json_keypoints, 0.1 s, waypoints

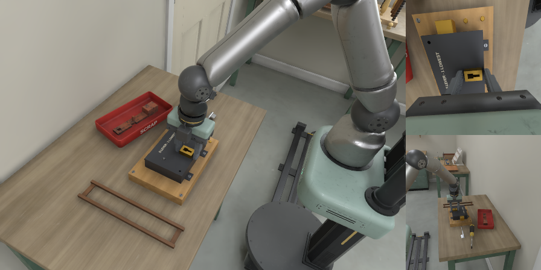R 459 288 78, 0 0 -100, -100 0 0, 45. Camera 268 756 665, 22 -66 -72, -90 -43 12
{"arm": {"points": [459.3, 287.5, 198.3, 491.5, 287.9, 78.3, 426.8, 288.0, 78.3]}}

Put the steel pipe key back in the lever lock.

{"arm": {"points": [459.1, 283.2, 221.3, 492.1, 282.6, 101.3, 426.3, 282.4, 101.3]}}
